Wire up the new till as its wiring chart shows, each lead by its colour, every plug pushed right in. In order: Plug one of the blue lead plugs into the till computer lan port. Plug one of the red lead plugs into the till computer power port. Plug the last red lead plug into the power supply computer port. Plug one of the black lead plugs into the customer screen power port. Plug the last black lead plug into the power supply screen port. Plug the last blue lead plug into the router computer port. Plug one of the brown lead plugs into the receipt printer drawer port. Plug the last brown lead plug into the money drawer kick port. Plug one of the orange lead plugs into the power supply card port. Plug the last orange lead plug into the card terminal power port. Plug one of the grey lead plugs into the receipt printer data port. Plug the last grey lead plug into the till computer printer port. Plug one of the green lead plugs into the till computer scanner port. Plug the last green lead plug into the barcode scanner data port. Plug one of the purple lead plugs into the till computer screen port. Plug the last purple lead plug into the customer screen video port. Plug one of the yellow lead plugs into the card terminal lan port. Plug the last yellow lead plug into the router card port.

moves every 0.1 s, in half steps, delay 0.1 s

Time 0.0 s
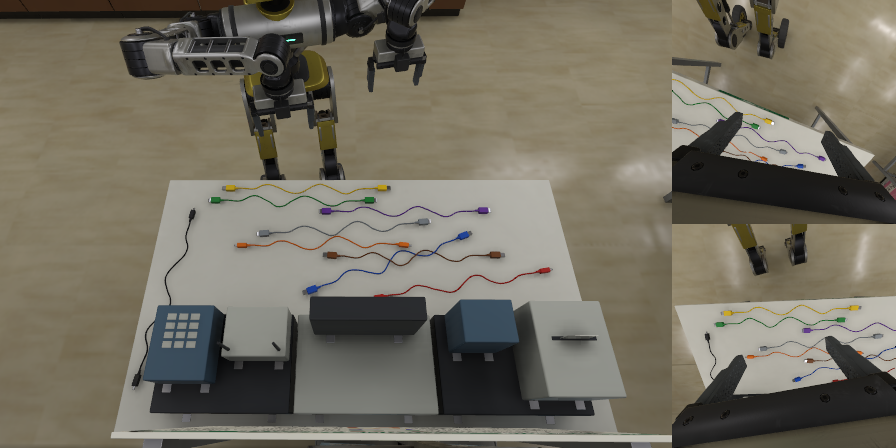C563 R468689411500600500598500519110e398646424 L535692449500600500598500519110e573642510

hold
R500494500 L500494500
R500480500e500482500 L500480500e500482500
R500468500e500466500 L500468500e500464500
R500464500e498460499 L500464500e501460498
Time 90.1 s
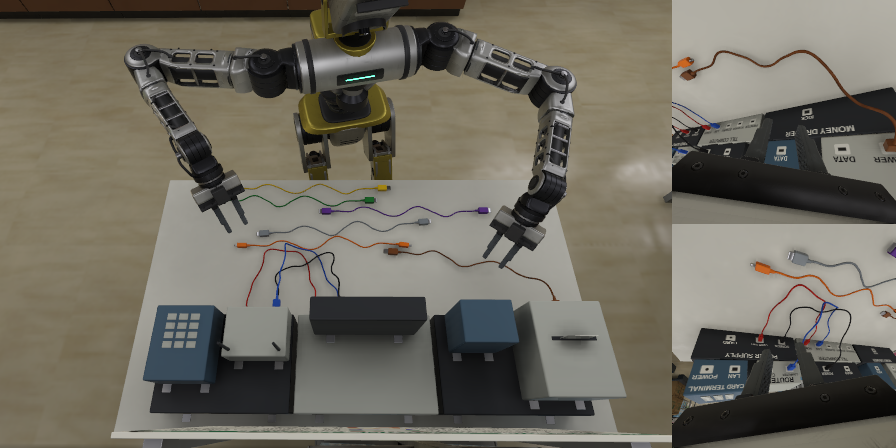C563 R437721360531581450585500553033e381675448 L592732342463581454576498435033e632684437

L383530542501552498500e484516471
L382530544500552500500e479516464
L384530545500552500500
L389534543501552498500
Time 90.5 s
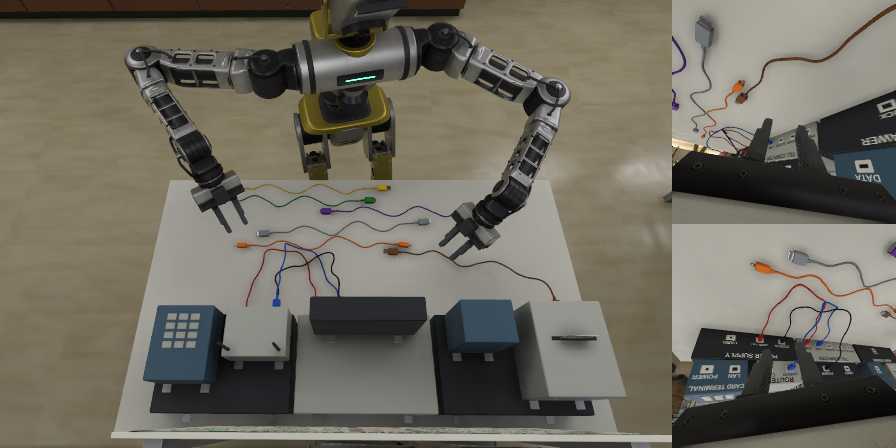C563 R437721360531581450585500553033e381675448 L566738352449581471545497411033e628687431

L403544534501550498500
L423554525501546498500
L453554516500536500500
L478546507500524500500
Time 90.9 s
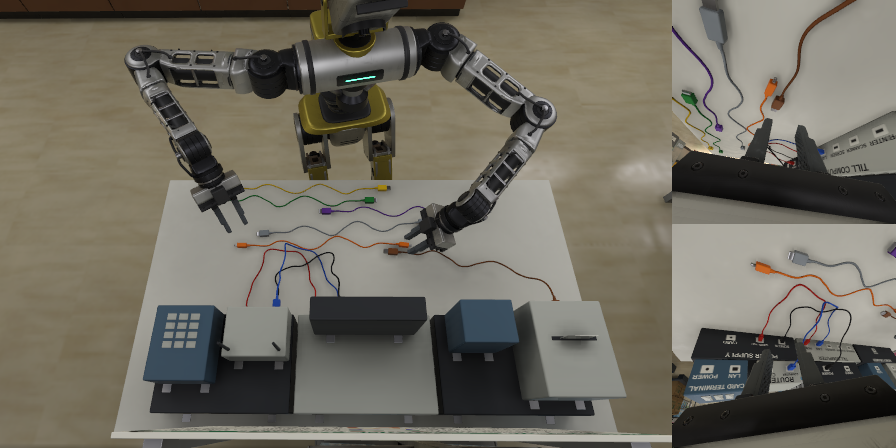C563 R437721360531581450585500553033e381675448 L545748359444582492510497400033e619693421

L495526502
L500508500500502500500
hold
hold
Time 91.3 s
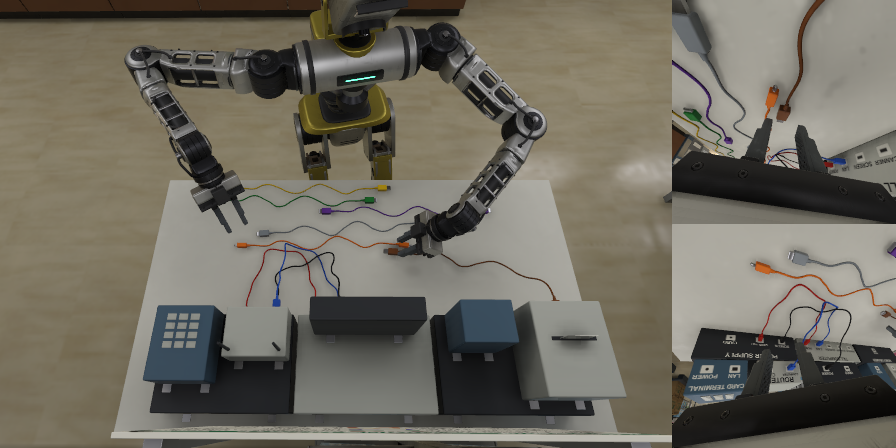C563 R437721360531581450585500553033e381675448 L542754360443582498498497400033e616697418

L490510502503504499493
L481520501506508501500
L483526502
L493526501
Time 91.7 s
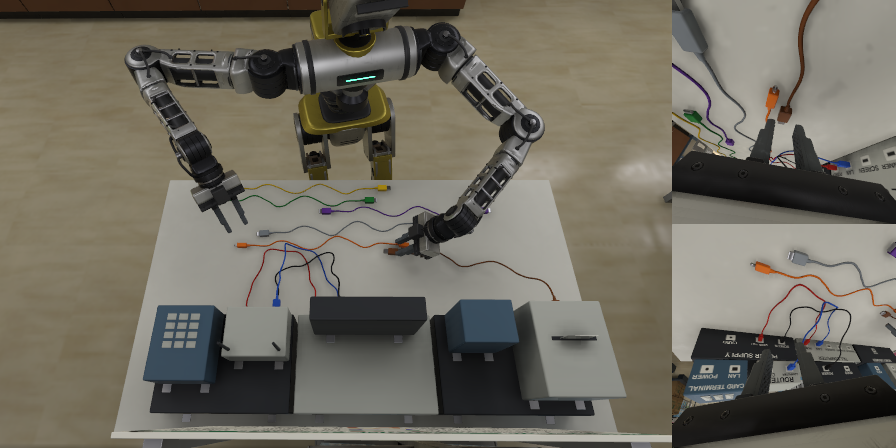C563 R437721360531581450585500553033e381675448 L541756361443582501496498400026e614698416

L497524501
L498522499
L500514500e496500495
hold
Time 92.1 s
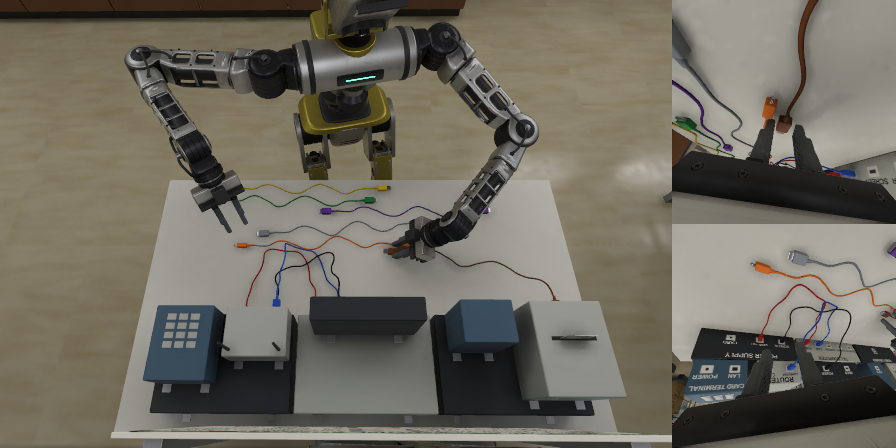C563 R437721360531581450585500553033e381675448 L539761361443582503495500400026e612701416

L500500500
L500500500500500500474
hold
hold
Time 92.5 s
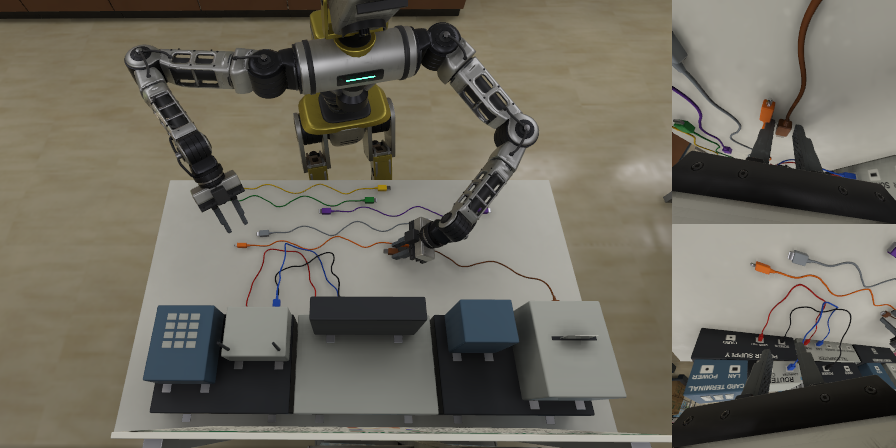C563 R437721360531581450585500553033e381675448 L539762361443582503495500400026e612700416

hold
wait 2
L504478497500494500500
L510454494500484500500
L524440485500466500500
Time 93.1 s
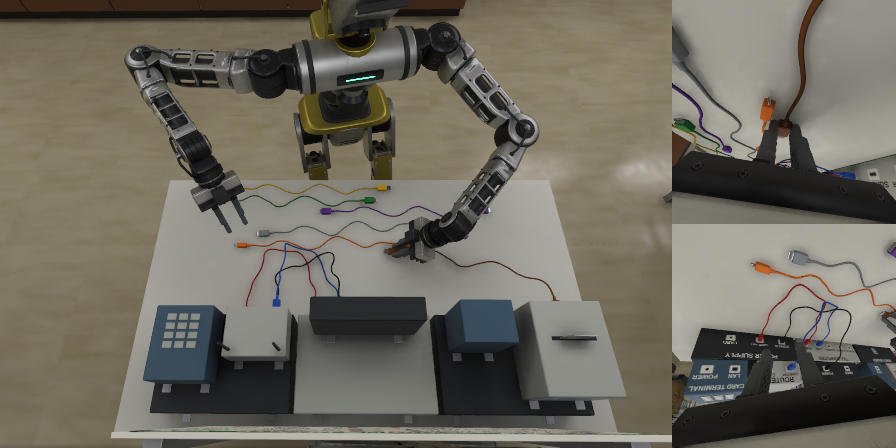C563 R437721360531581450585500553033e381675448 L539761360443582502497500400017e613700416

L536438479500450500500
L551444468500440500500
L564456464500436500500e539460537
L575470461500434500500
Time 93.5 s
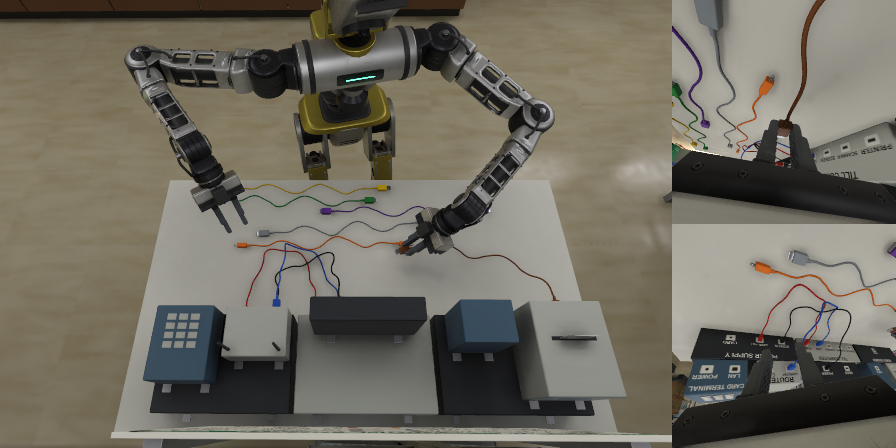C563 R437721360531581450585500553033e381675448 L547748356446582482530500405017e621692422

L581480459500432500500
L585492459501432503500
L587498460499434502500
L587506460500434500500
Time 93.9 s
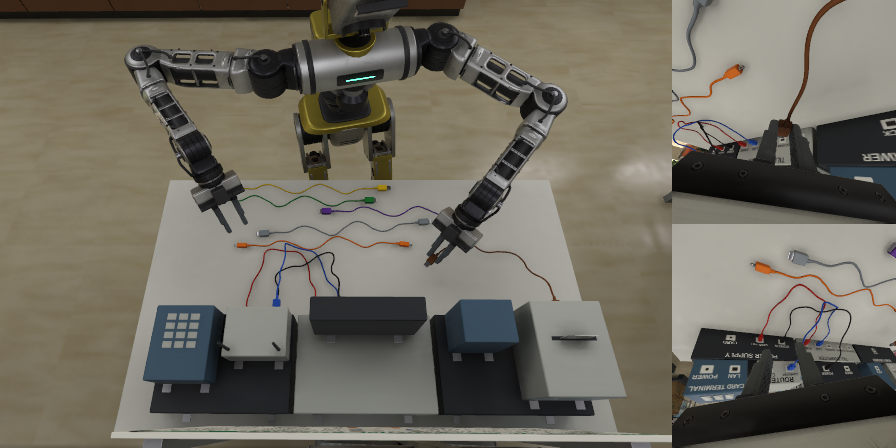C563 R437721360531581450585500553033e381675448 L564743347461582458573500431017e627687429

L587514460500434500500
L587524460500432500500
L583532454500436500500e487510482
L562542438500452500500e471516460
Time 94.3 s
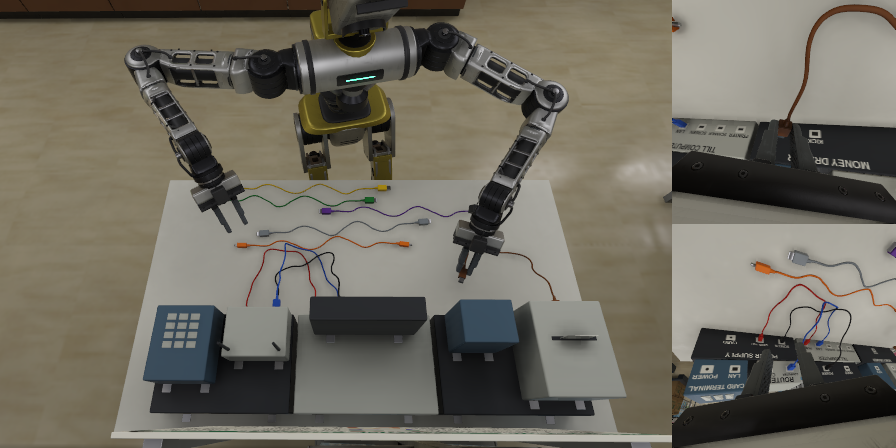C563 R437721360531581450585500553033e381675448 L581745340482582446595500468017e627688430

L539550426500470500500e457524445
L519546433500484500500
L507530452
L499516477
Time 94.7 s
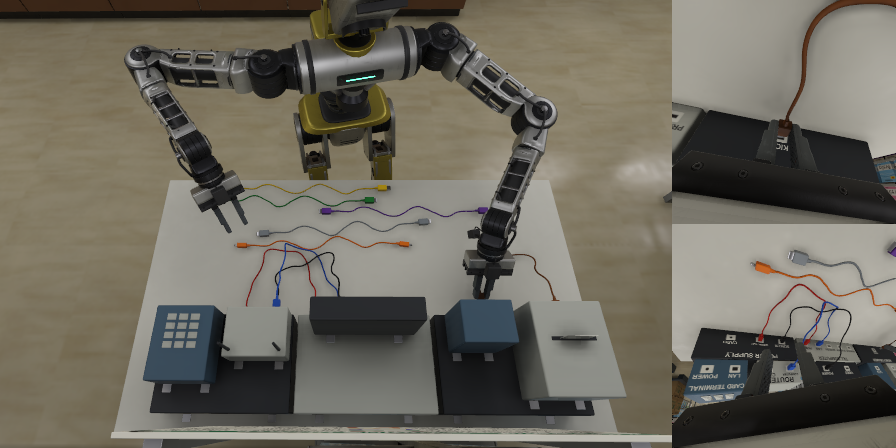C563 R437721360531581450585500553033e381675448 L593755324500582443600500500017e620692421

L498504492
hold
hold
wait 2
L499500497
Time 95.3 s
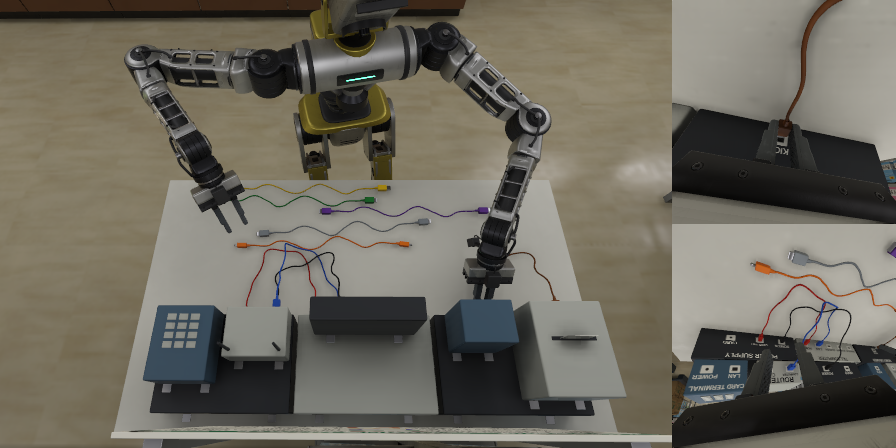C563 R437721360531581450585500553033e381675448 L594757321500582442600500500017e617694418

L501500494
L501498489
L502498488
L501498489
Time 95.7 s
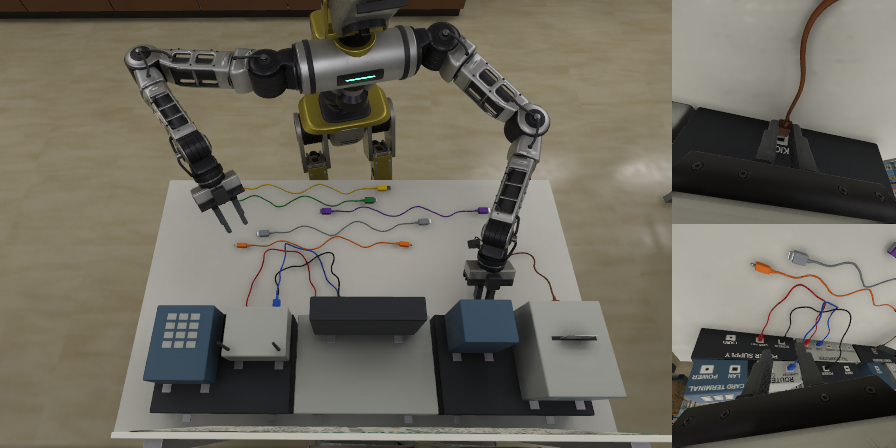C563 R437721360531581450585500553033e381675448 L594757320500582442600500500017e616694417

L501500489
L499500488
L499500488
L499502488
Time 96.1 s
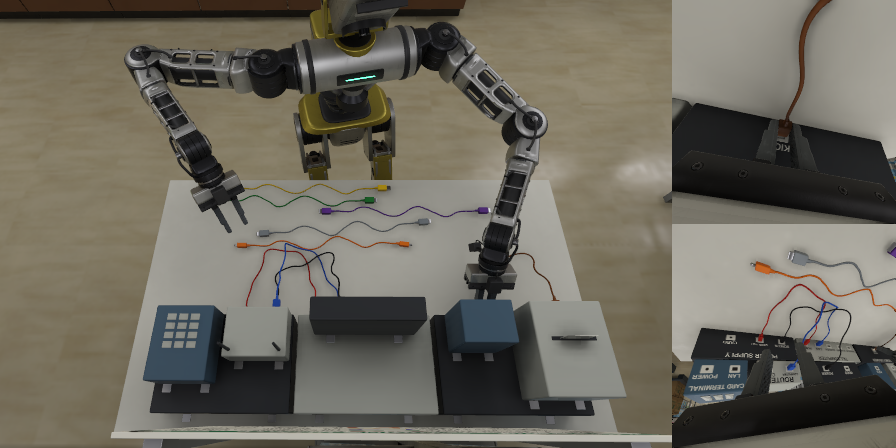C563 R437721360531581450585500553033e381675448 L594757317500582442600500500017e615694416

L499502486
L499502484498500499500
L499502484
R501502498 L500502482
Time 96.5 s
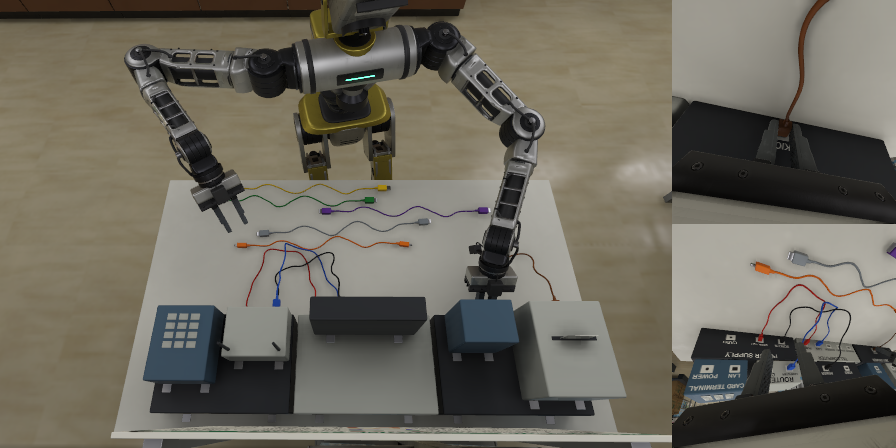C563 R437720360531581450585501553033e381675448 L594757316501582443600499500017e613694414

L500502479
L499502484
hold
L499502484
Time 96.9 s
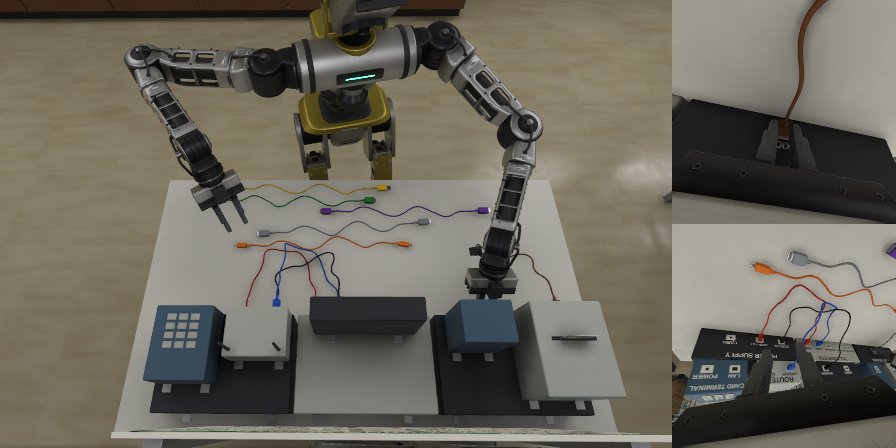C563 R437720360531581450585501553033e381675448 L594757315501582443600500500017e611694413

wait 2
L500500491
L499500497495502502516
L498500499
hold
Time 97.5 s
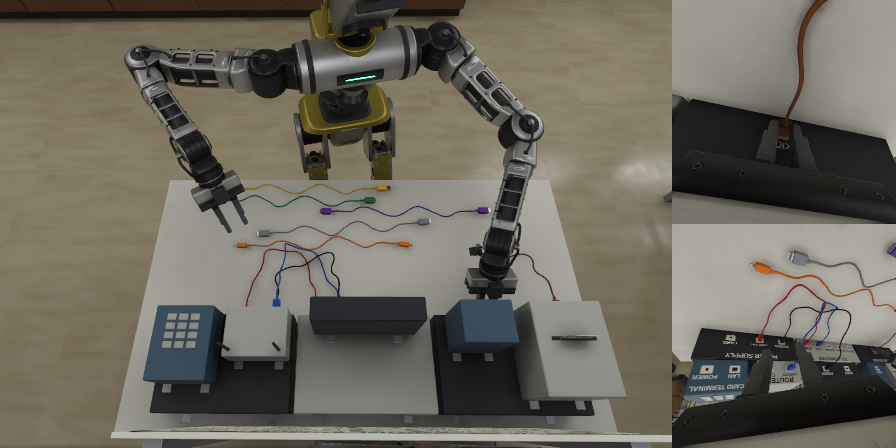C563 R437721360531581450585500553033e381675448 L594757315500582443600500500017e612694414

L500502500498500499500
L501498503
L501482516
L502462535
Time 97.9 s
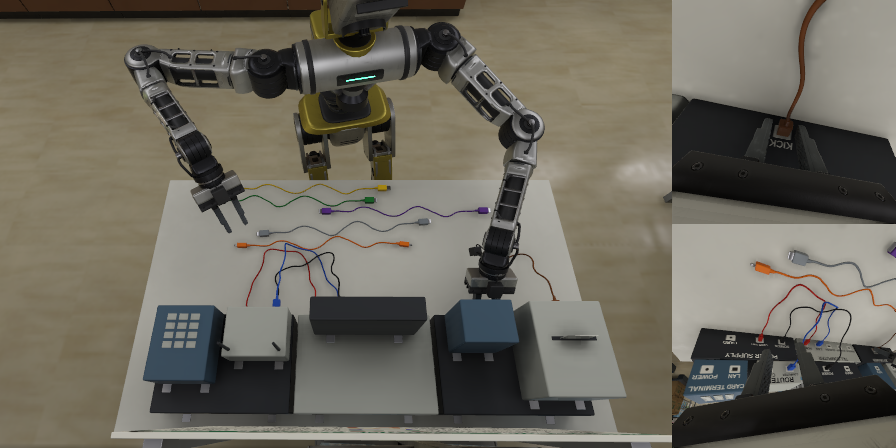C563 R437721360531581450585500553033e381675448 L594757315500581441600500500033e613695414

L502444560e552462543
L501434580
L500428595
L499428604
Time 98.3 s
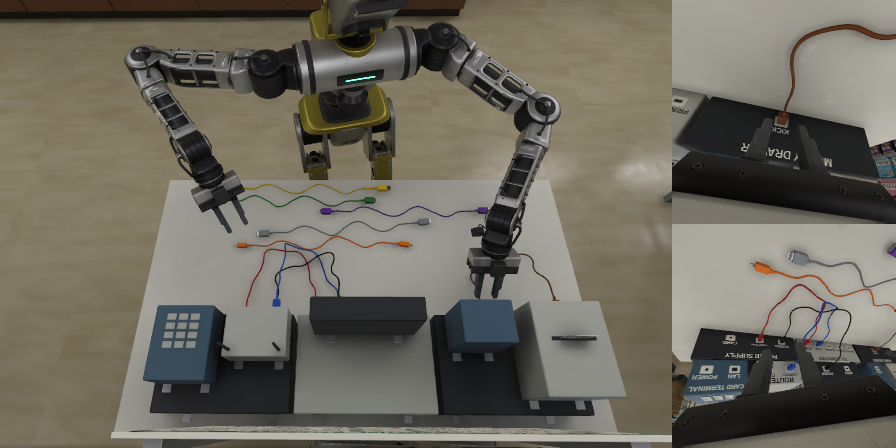C563 R437721360531581450585500553033e381675448 L594746327500581441600500500033e623688424

L502430607
L502434607
L499442604
L499450597
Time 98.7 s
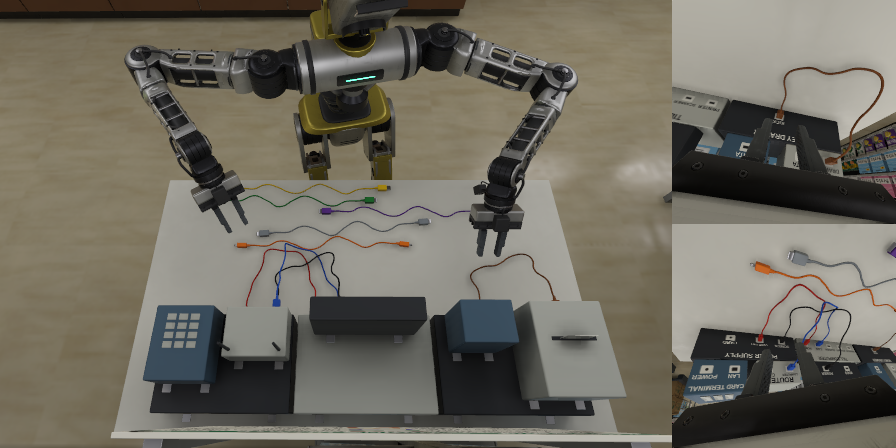C563 R437721360531581450585500553033e381675448 L594731349500581441600500500033e634682442

L500462577
L501474553
L499488527
hold
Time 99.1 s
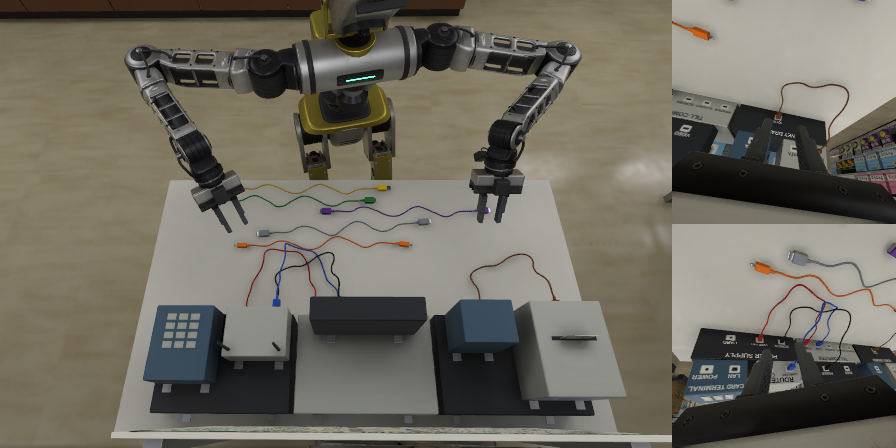C563 R437721360531581450585500553033e381675448 L594722366500581441600500500033e637679456

hold
hold
B499500498
B493500489
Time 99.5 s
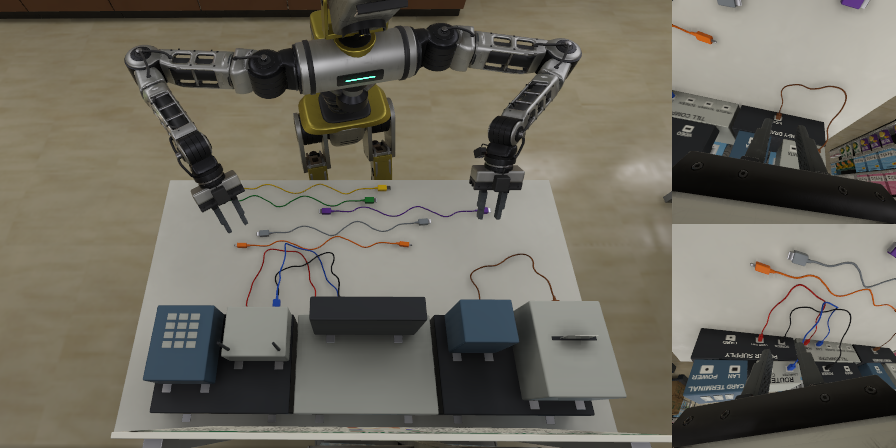C563 R437721360531581450585500553033e381675448 L594722367500581441600500500033e638679457

B483500472
R498498504 B473501456
R495498504 L496496503 B467502446
B467502446
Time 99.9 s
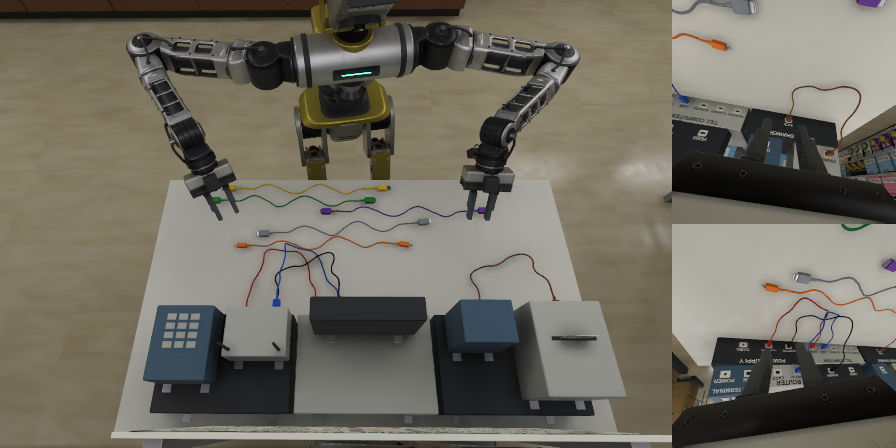C563 R427721372527581448588500547033e378675464 L585722367495581442600500492033e635679453

B473501456
L501502498 B483500473
hold
R505502496 L504504497
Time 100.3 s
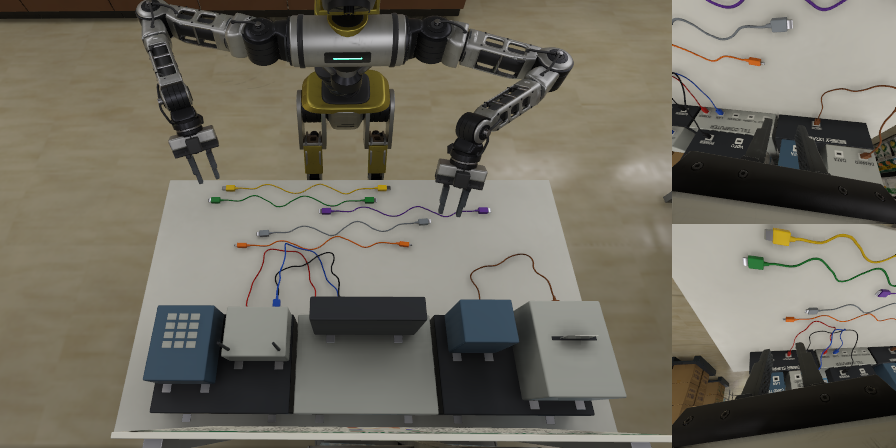C563 R413720395520581445594500535033e377675493 L569721370488581442598500479033e630679448

hold
R500500500
L499498502
hold
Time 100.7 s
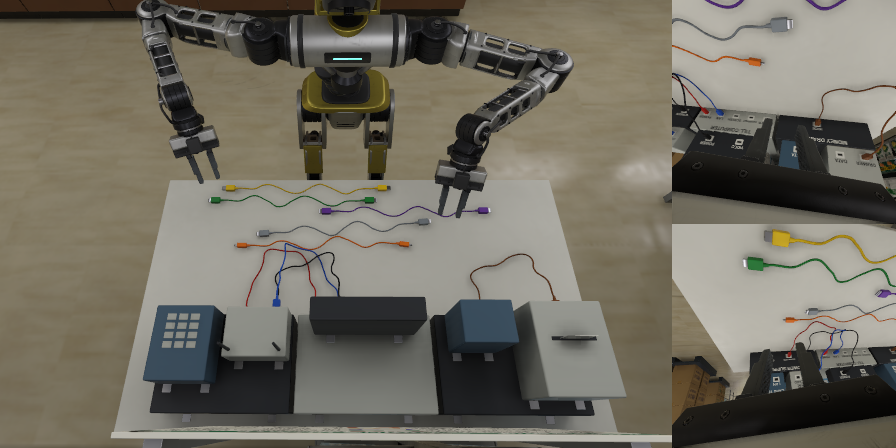C563 R414721395520581445594500535033e377675492 L569722369488581443598500479033e630679448

hold
R524504488500494500500 L500500500
R552508475500488500500
R581514459500480500500
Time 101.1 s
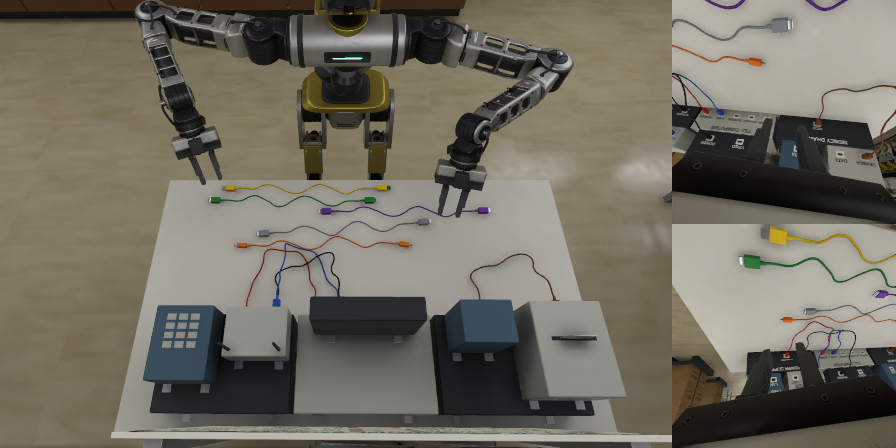C563 R417721393522581446593500538033e377675490 L569721369488581443598500479033e630679448

R602518452500474500500
R617520451500472500500
R625520453500472500500
R629520462500470500500
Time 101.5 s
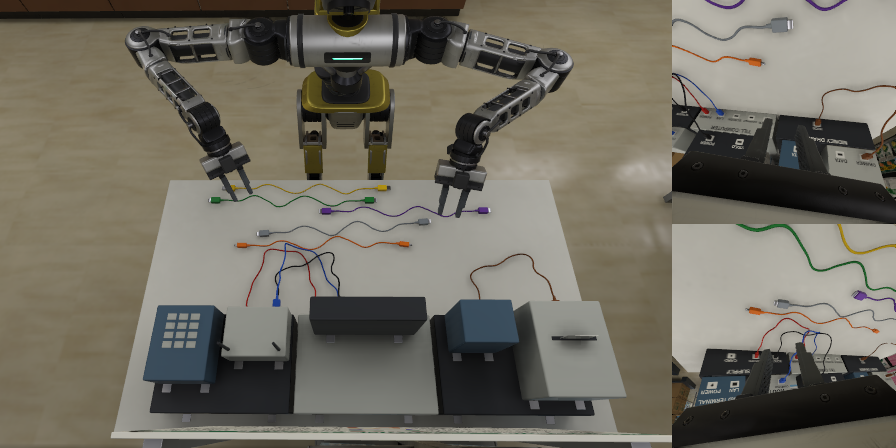C563 R440725383531581451584500554033e375678468 L569722369488581443598500479033e630679448

R630520472500470500500e536518377
R631522479500470500500e550514380
R631522483500470500497
R633522489500470500500
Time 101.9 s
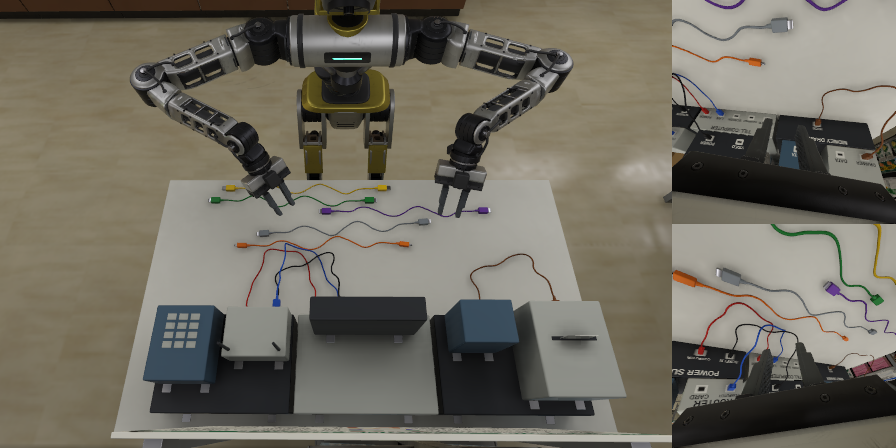C563 R469730377541582460569500572033e383682440 L569722369488581443598500479033e630679448

R633522489500470500500
R633522489500470500500
R632522486500470500500e598516418
R631522483500470500500e604512428
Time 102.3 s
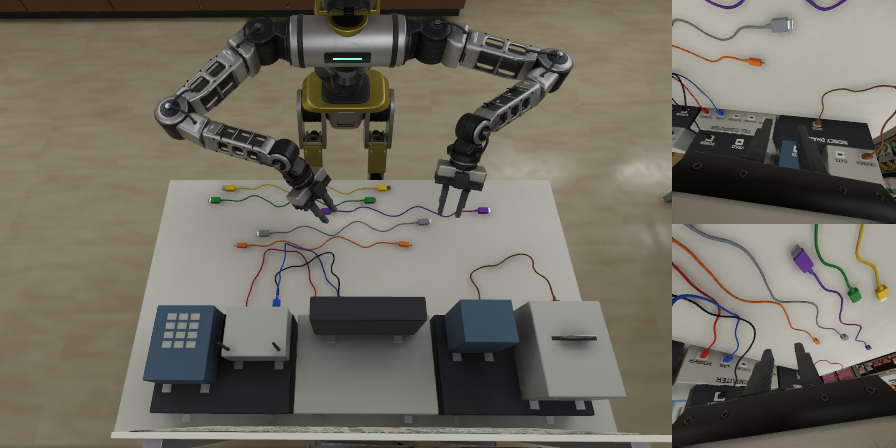C563 R498735374549582470551500586030e400687418 L569722369488581443598500479033e630679448

R628522480498470499500e609514440
R628522477499470497500e614518452
R625524473501472498500e620518462
R614534477500472500500
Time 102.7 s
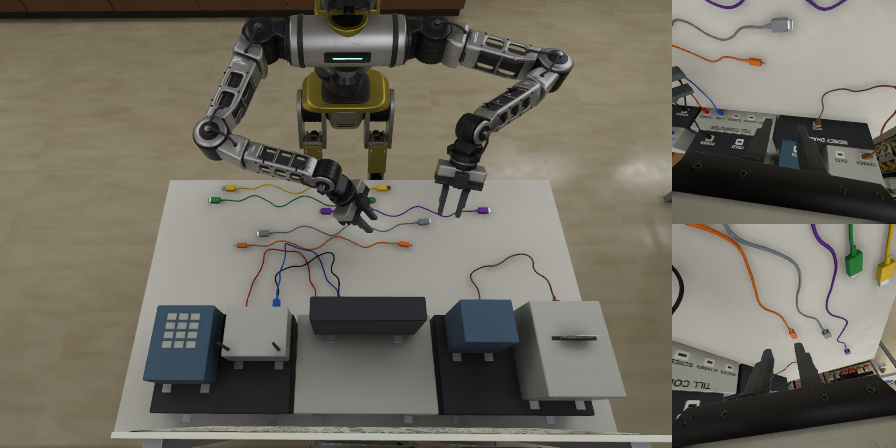C563 R522739371554582481533500594030e424690404 L569722369488581443598500479033e630679448

R593548482500472500500
R557552487498478499500
R524548493498486499500
R506530497
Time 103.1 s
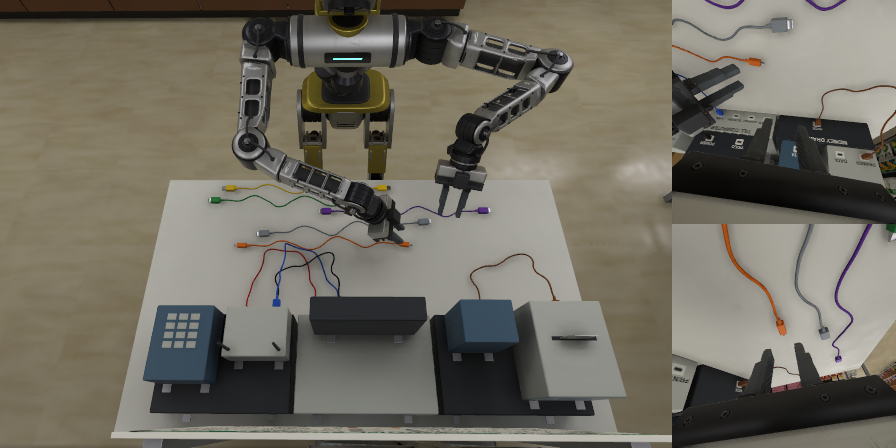C563 R543750367557582493513500599030e446696401 L569722369488581443598500479033e630679448

hold
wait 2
R498500499
hold
R499500497
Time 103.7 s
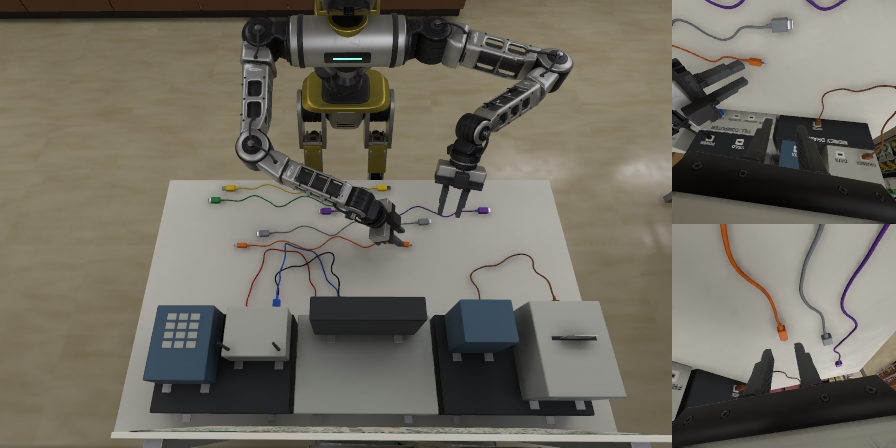C563 R544752367557582493512500599030e448699402 L569722369488581443598500479033e630679448

hold
hold
hold
R505512503500494500500
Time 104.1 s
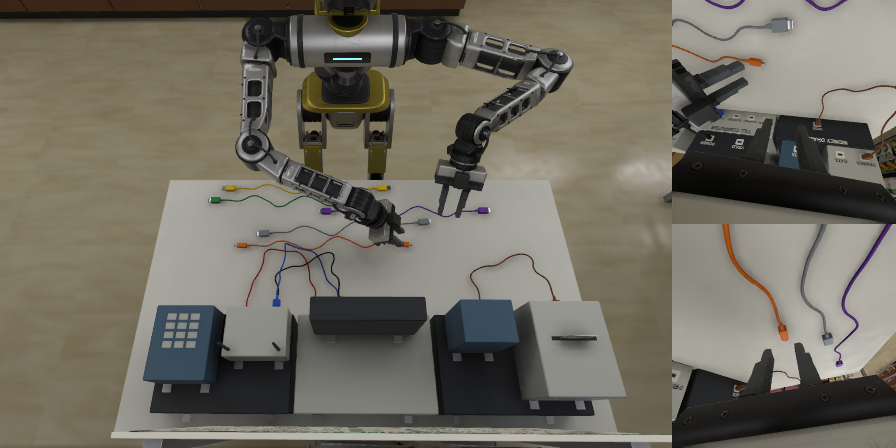C563 R543752366557582493512500599030e448699402 L569722369488581443598500479033e630679448

R512526504500490500500
R514534503500490500500
R515536501500494500500
R511532501500496500500
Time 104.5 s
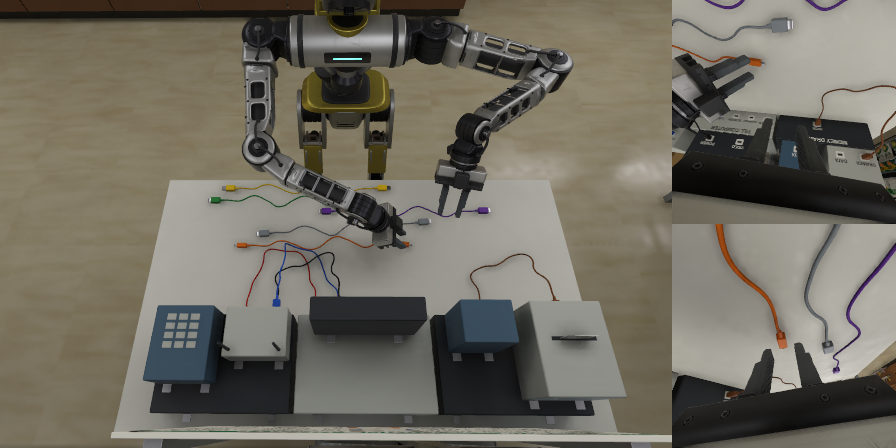C563 R546758367557582497506500600030e451702403 L569722369488581443598500479033e630679448

R504526500
R501514498
hold
hold
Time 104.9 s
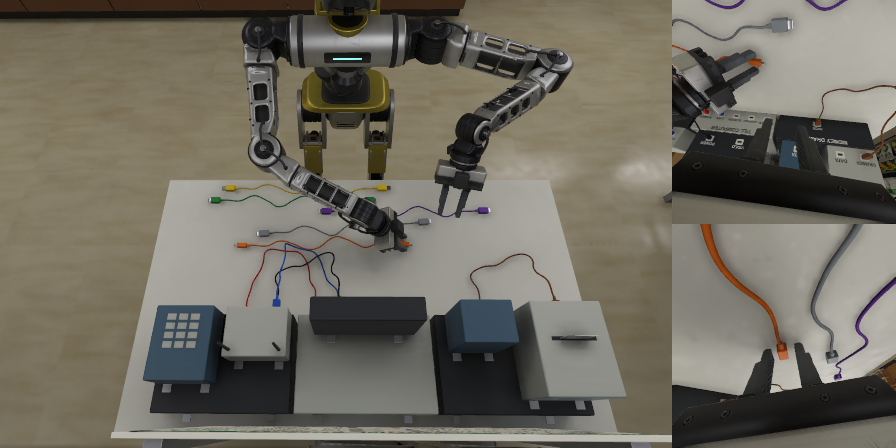C563 R547762367557582498504500600030e454705404 L569722369488581443598500479033e630679448

R499500502500500500470
hold
hold
hold
hold
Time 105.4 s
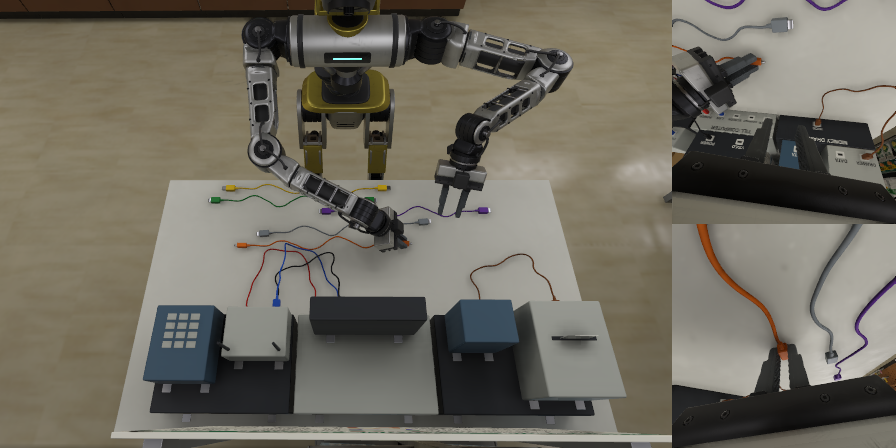C563 R547762367557582498504500600012e454705404 L569722369488581443598500479033e630679448

hold
R488484501500504500500
R469468504500510500500e458476489
R433468507500520500500e418472493
R400478513500528500500e386480505
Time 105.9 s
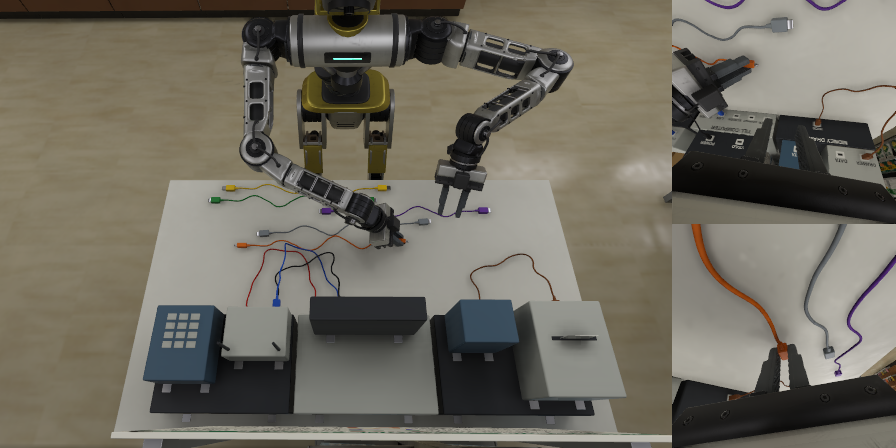C563 R542758368557582494510500600012e449702403 L569722369488581443598500479033e630679448

R379484515500534500500e373482518
R373482518501538498500e375482531
R371482517503538499500e380482543
R371482517502536501500e388484554
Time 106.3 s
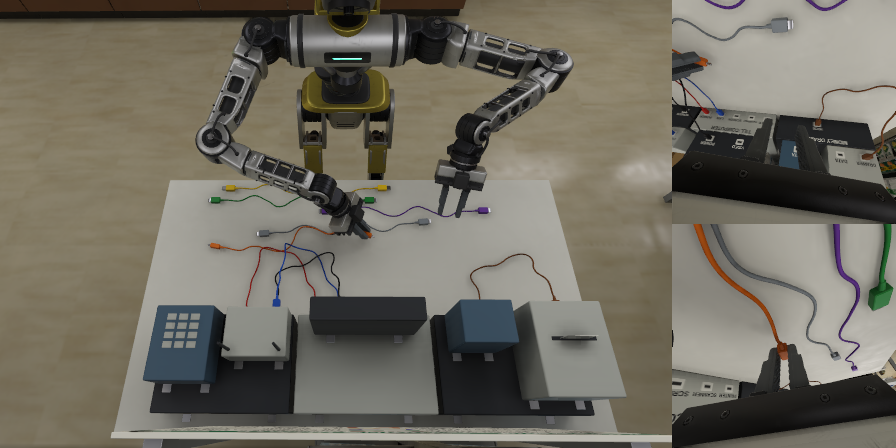C563 R516754371554581479536500593012e423698407 L569722369488581443598500479033e630679448

R369484517500538500500e396484565
R369484517500538500500
R368486514502538501500
R366490513502538501500
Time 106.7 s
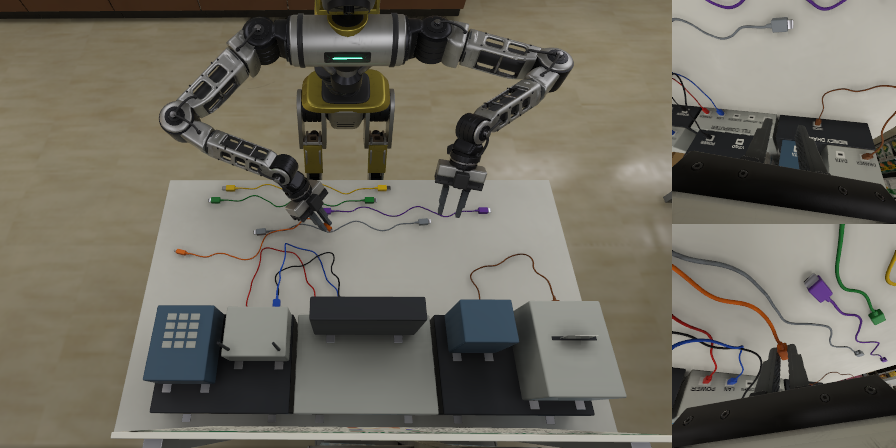C563 R488750375546582465560500580012e399694421 L569722369488581443598500479033e630679448

R366492508500538500500
R366492501499538502500
R372492477501542503500
R380492448500544500500
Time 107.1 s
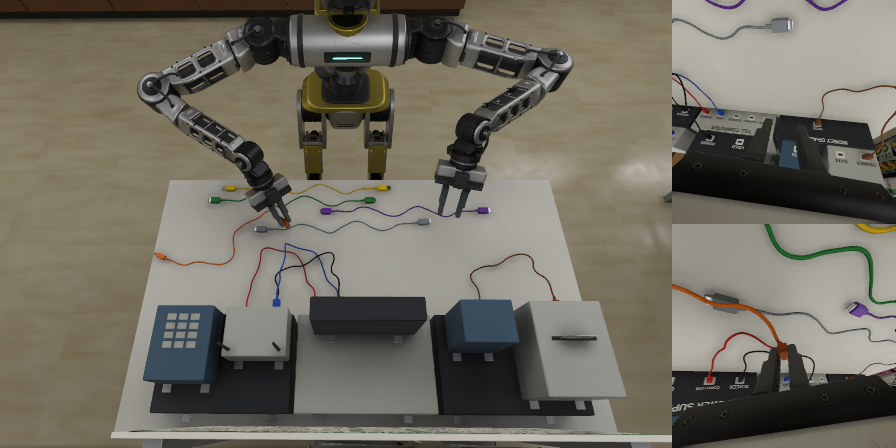C563 R459748376534582453581500559012e384690441 L569722369488581443598500479033e630679448

R402494416500542500500e497488501
R423492393500540500500e514494465
R433492383499540502500
R430498384499540502500
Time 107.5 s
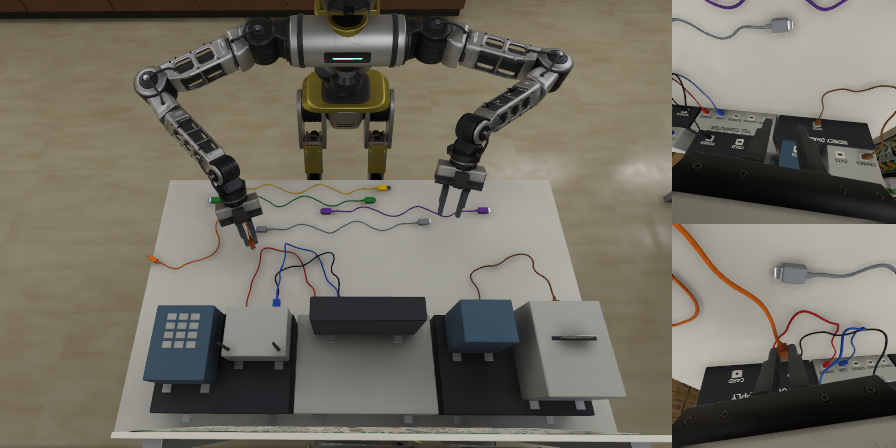C563 R440747360520582446594499535012e382687442 L569722369488581443598500479033e630679448

R421508393500538500500
R416520401500534500500
R434536406499524502500
R457546410499514502500
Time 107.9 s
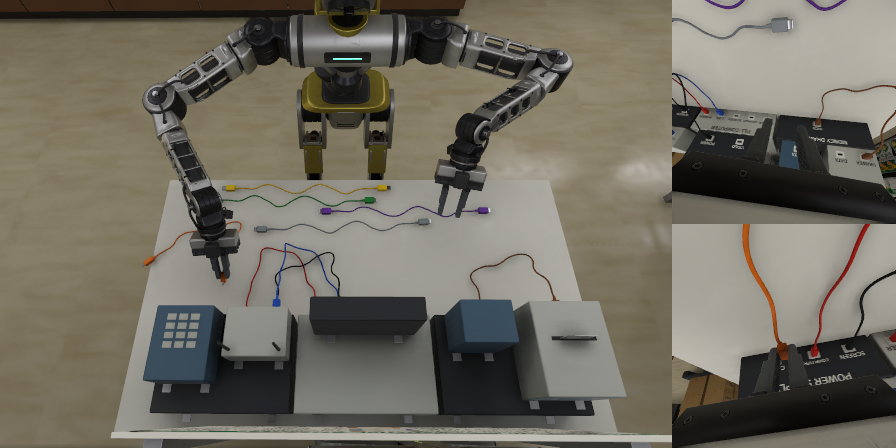C563 R421749334503582443600499505012e389690431 L569722369488581443598500479033e630679448

R480542426
R493532449499502502500
R500518475
hold
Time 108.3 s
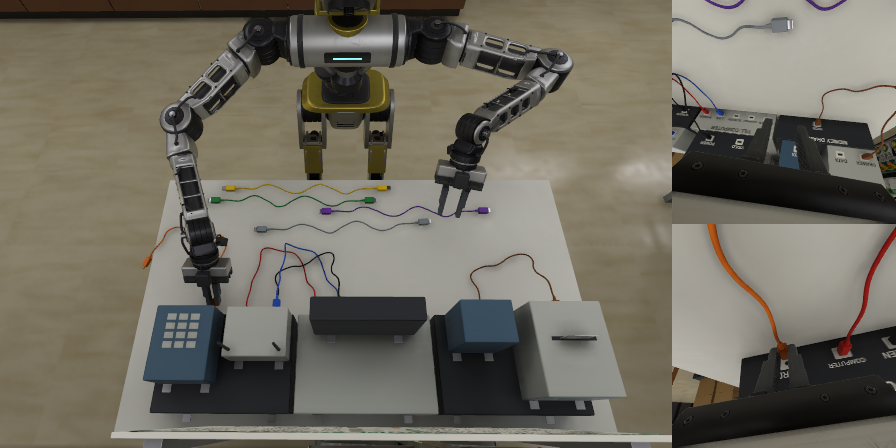C563 R417757320500582443600500500012e400695420 L569722369488581443598500479033e630679448

hold
hold
hold
hold
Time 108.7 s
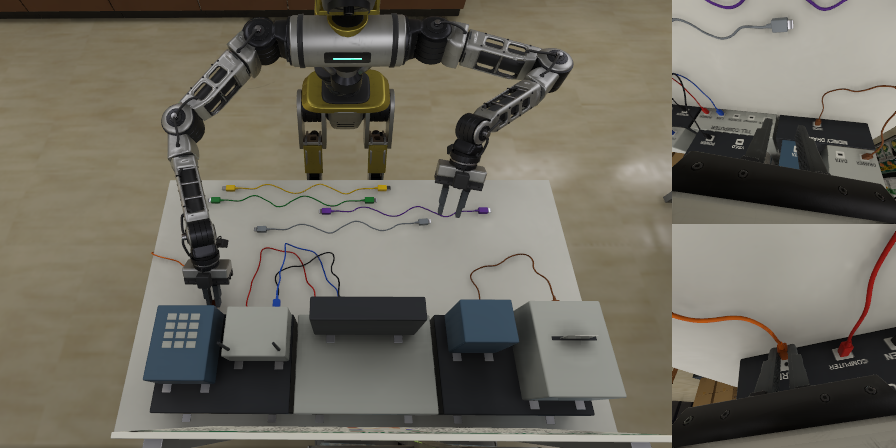C563 R417758320500582443600500500012e401695420 L569722369488581443598500479033e630679448

R503500499
hold
hold
hold
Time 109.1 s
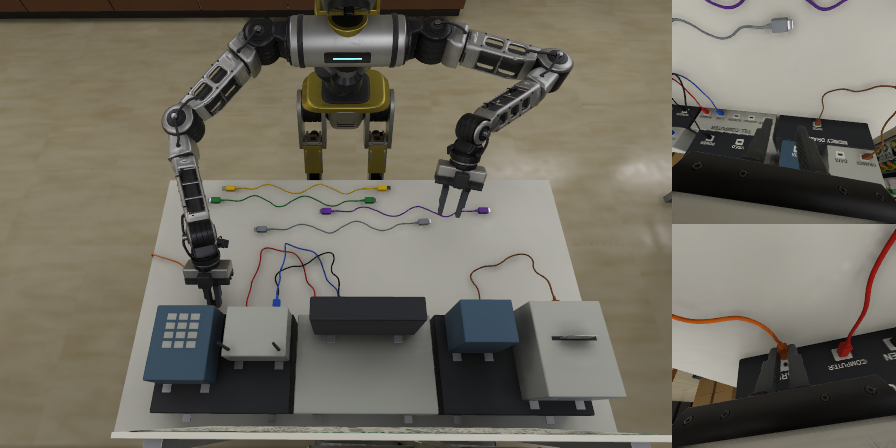C563 R418758320500582443600500500012e401695420 L569722369488581443598500479033e630679448

hold
hold
hold
hold
